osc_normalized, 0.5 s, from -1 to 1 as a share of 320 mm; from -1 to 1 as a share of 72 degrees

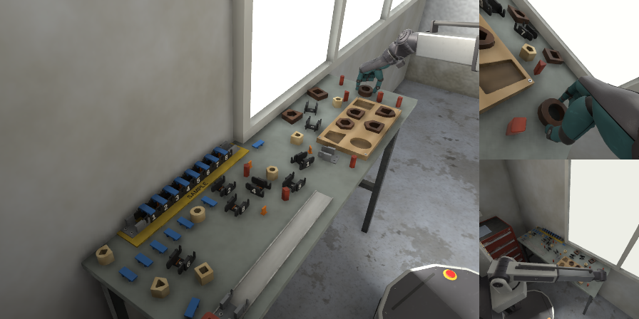R 769 -217 21, 0 1 -100, 82 58 1, 26, tips 15 14 122, 15 78 123, 6 33 78, -8 29 71, -16 30 61. Base. Camera -68 1010 761, 63 -46 -62, -59 -81 0

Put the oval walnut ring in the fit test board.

[-0.015, 0.021, 0.113, -0.003, 0.002, 0.021, 0.77, 0.000, 0.000, 0.000, 0.002, -0.002, -0.003, 0.000, -0.003, -0.016, 0.001, -0.003, -0.013, -0.001, 0.000, -0.007, 0.000, 0.000, 0.000]
